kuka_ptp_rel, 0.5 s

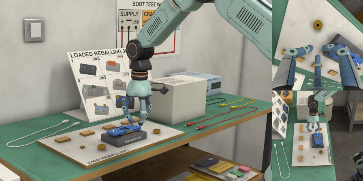R joints 17 41 85 3 47 -93, 537 -168 56, 0 0 -100, 27 96 0, 30, tips 0 -23 146, 20 12 146, -20 12 146. Torso joints 287. Camera -38 959 445, 45 -87 -22, -88 -47 2

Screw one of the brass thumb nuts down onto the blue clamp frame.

PTP_REL {A1 2.55, A2 -4.80, A3 10.37, A4 0.73, A5 -5.47, A6 -35.04}
GRIP(36.0)
SET_thumb({thumb_x 0.0, thumb_y -3.0, thumb_z 0.0})
SET_index({index_x 3.2, index_y 1.1, index_z 0.0})
SET_middle({middle_x -2.6, middle_y 0.8, middle_z -0.1})
